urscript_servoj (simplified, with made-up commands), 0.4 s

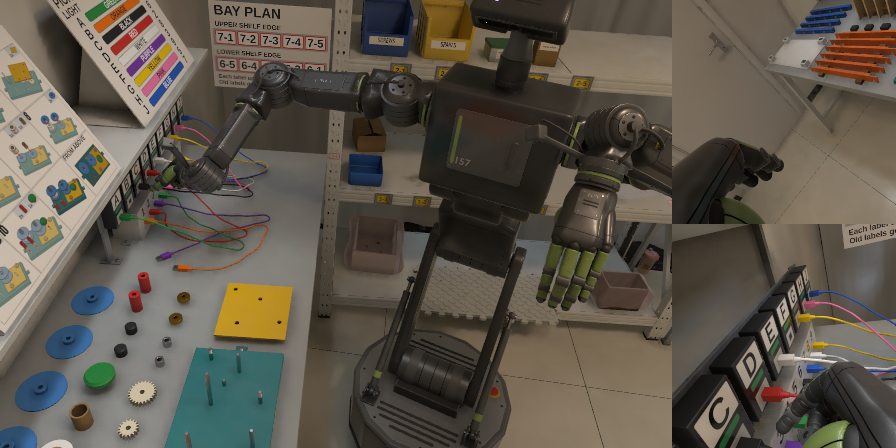R joints 59 85 -84 85 -146 96 6, 311 -746 141, 27 -74 -62, -93 -37 4, 11, tips 15 28 124, 15 66 125, 6 44 72, -10 40 66, -21 39 59. L joints 103 49 -70 116 76 -98 63, 461 177 372, 0 0 -100, -100 0 0, 96, tips 15 12 123, 21 -106 124, 4 -106 125, -13 -107 122, -28 -104 102. Torso joints 457. Base. Camera 1152 124 889, -73 -32 -60, -44 90 6
right: servoj([1.0301, 1.4797, -1.4644, 1.4810, -2.5418, 1.6805, 0.1008])
right: rq_move(225)
right: set_thumb([0.015, 0.028, 0.124])
right: set_index([0.015, 0.066, 0.125])
right: set_middle([0.006, 0.044, 0.072])
right: set_ring([-0.010, 0.040, 0.066])
right: set_little([-0.021, 0.039, 0.059])
left: servoj([1.7954, 0.8496, -1.2255, 2.0170, 1.3321, -1.7061, 1.1050])
left: rq_move(0)
left: set_thumb([0.015, 0.012, 0.123])
left: set_index([0.021, -0.106, 0.124])
left: set_middle([0.004, -0.106, 0.125])
left: set_ring([-0.013, -0.107, 0.122])
left: set_little([-0.028, -0.104, 0.102])
set_torso([0.457])
set_base([0.000, 0.000, 0.0000])

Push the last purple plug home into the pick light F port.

right: servoj([1.0161, 1.5724, -1.4583, 1.7377, -2.5776, 1.7264, 0.1114])
right: rq_move(245)
right: set_thumb([0.015, 0.034, 0.124])
right: set_index([0.015, 0.061, 0.125])
right: set_middle([0.006, 0.044, 0.073])
left: servoj([1.7955, 0.8478, -1.2261, 2.0158, 1.3314, -1.7061, 1.1051])
set_base([0.000, 0.000, -0.0002])
